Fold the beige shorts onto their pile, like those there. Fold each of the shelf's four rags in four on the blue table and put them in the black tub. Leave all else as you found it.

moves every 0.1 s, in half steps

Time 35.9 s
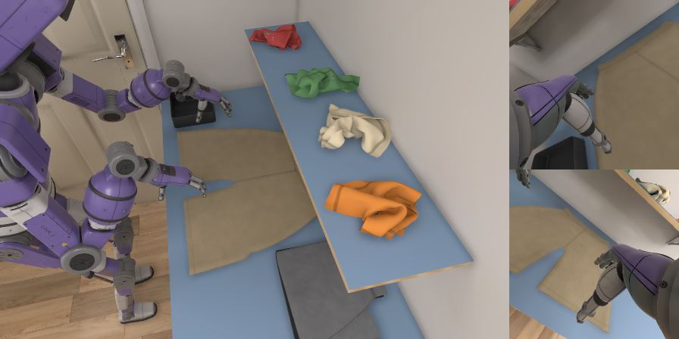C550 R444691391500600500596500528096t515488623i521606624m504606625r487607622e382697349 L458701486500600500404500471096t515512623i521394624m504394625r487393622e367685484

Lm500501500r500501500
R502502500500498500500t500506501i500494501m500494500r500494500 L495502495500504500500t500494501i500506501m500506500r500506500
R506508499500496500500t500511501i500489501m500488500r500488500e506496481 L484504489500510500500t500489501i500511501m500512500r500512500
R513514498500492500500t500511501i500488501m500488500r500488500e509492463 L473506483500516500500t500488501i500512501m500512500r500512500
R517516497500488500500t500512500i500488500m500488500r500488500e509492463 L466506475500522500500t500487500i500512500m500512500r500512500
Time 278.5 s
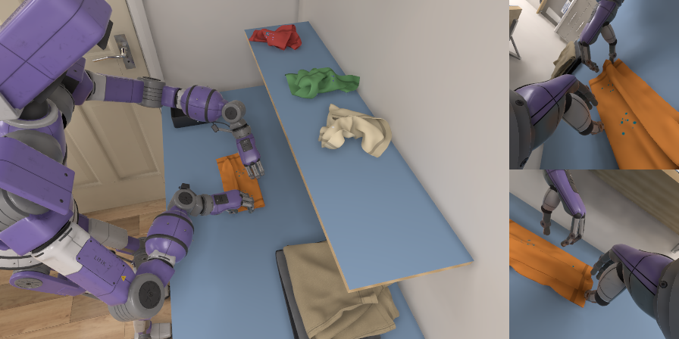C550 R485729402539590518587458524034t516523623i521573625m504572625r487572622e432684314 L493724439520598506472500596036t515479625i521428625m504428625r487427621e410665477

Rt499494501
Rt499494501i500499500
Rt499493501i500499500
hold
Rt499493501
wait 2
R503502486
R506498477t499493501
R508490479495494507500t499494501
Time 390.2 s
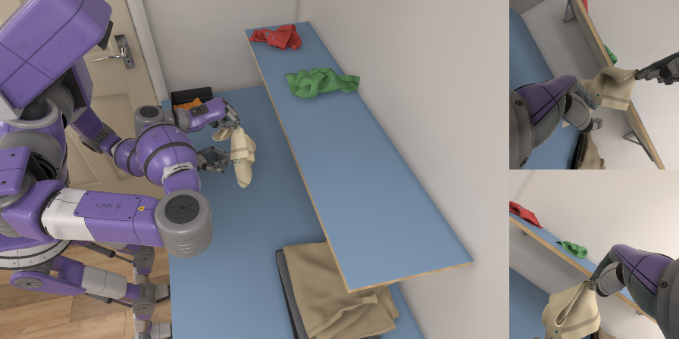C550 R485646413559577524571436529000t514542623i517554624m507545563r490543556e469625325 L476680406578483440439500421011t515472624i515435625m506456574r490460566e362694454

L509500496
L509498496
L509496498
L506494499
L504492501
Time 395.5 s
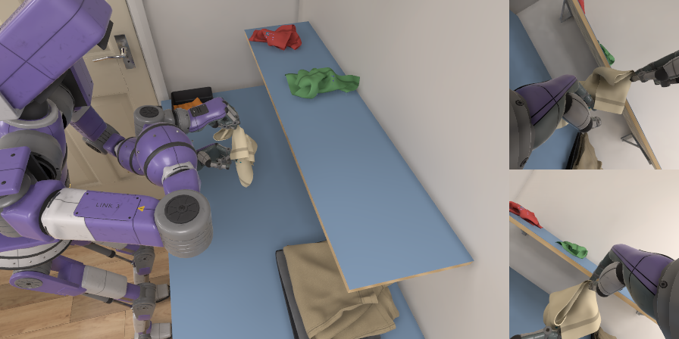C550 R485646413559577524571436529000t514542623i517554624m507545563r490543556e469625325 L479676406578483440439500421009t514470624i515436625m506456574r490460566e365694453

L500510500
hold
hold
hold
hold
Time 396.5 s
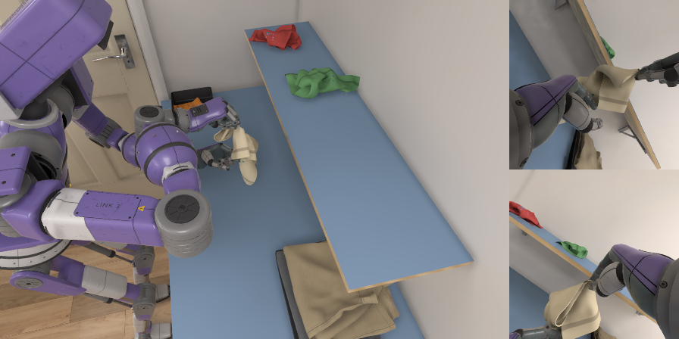C550 R485646413559577524571436529000t514542623i517554624m507545563r490543556e469625325 L480678407570482431430500429011t515472624i515435625m506456574r490460566e366692459

L504494509500516500500
L503490507500512500500
L501488504500508500500
L500486500502506500500
L500488500
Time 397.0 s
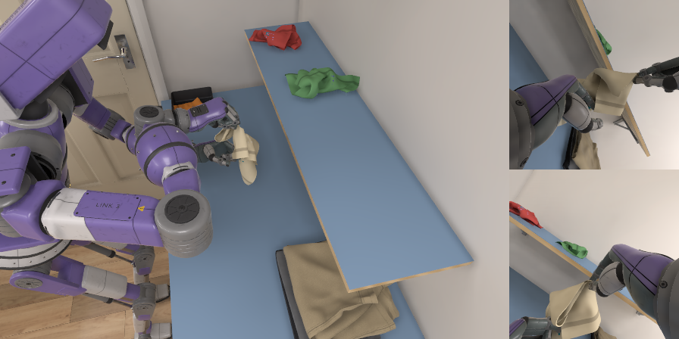C550 R485646413559577524571436529000t514542623i517554624m507545563r490543556e469625325 L481675408562483424422500437011t515472624i515435625m506456574r490460566e369689466

L498488500500500500500
L498488500
L498492500
hold
hold
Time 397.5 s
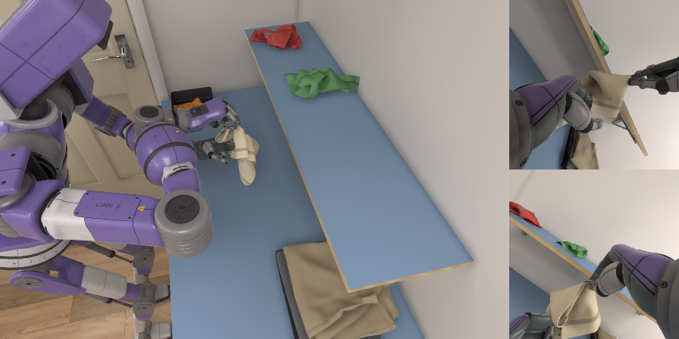C550 R485646413559577524571436529000t514542623i517554624m507545563r490543556e469625325 L480673408562483424422500437011t515472624i515435625m506456574r490460566e369688468

hold
hold
hold
hold
hold
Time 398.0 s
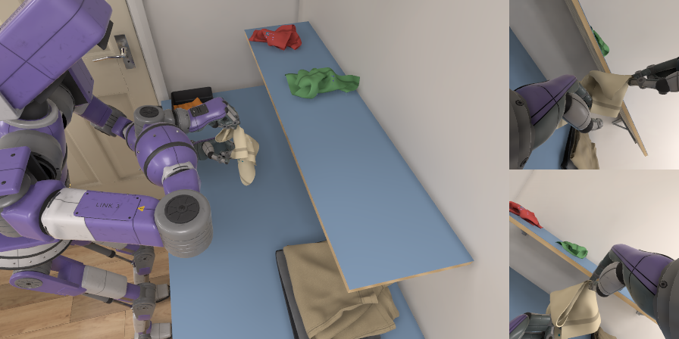C550 R485646413559577524571436529000t514542623i517554624m507545563r490543556e469625325 L480673408562483424422500437011t515472624i515435625m506456574r490460566e369688468

hold
hold
hold
hold
hold
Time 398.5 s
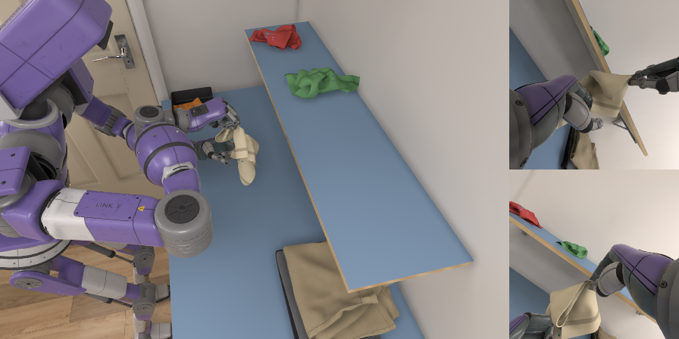C550 R485646413559577524571436529000t514542623i517554624m507545563r490543556e469625325 L480673408562483424422500437011t515472624i515435625m506456574r490460566e369688468

L501500504
L502498511
L502498513
L502498513
hold
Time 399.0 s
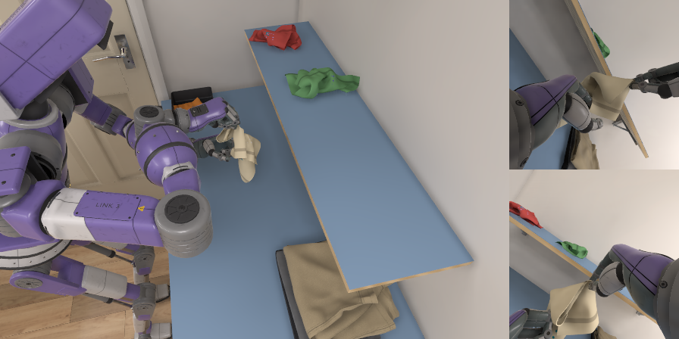C550 R485646413559577524571436529000t514542623i517554624m507545563r490543556e469625325 L481672411562483424423500437011t515472624i515435625m506456574r490460566e369687469

hold
hold
hold
hold
Lt500494500i500504500
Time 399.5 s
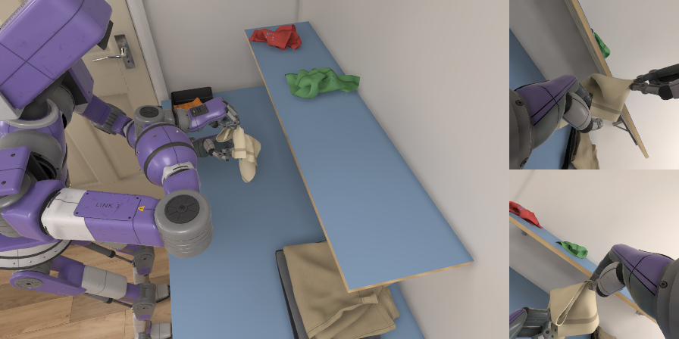C550 R485646413559577524571436529000t514542623i517554624m507545563r490543556e469625325 L481672411562483424422500437011t515472624i515435625m506456574r490460566e369687469

hold
Li500505500
Lt500495500i501505500
Lt500496500i501505500
Lt500496500i501505500
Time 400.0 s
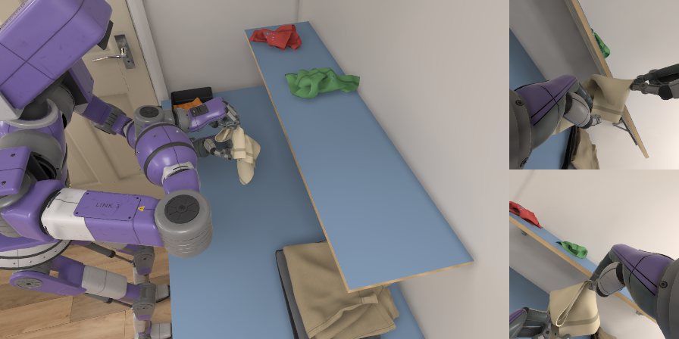C550 R485646413559577524571436529000t514542623i517554624m507545563r490543556e469625325 L481672411562483424422500437000t515464624i516443626m506456574r490460566e369687469

Lt500495500i500505500
Li500505500
Lt500495500i501505500
Lt500494500i501506499
Lt500493499i501507498
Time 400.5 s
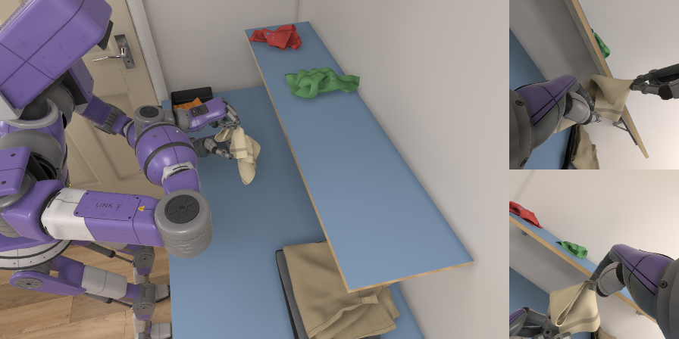C550 R485646413559577524571436529000t514542623i517554624m507545563r490543556e469625325 L481672411562483424422500437000t515461626i517446626m506456574r490460566e369687469

Lt500490497i501510497
Lt503475489i505525489m500500497r500500498
Lt505462479i508538478r500500497
Lt506458475i509541473m500500497
Li509541474m500500497r500500497
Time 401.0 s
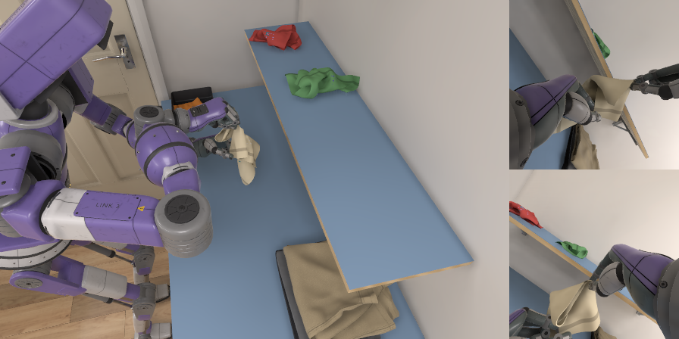C550 R485646413559577524571436529000t514542623i517554624m507545563r490543556e469625325 L481672411562483424422500437000t515460625i516447626m506456571r490460563e369687469

Lm500500497r500500497
Lm500500497
Lm500500497r500500497
Lm500500497
Lm500500497r500499497
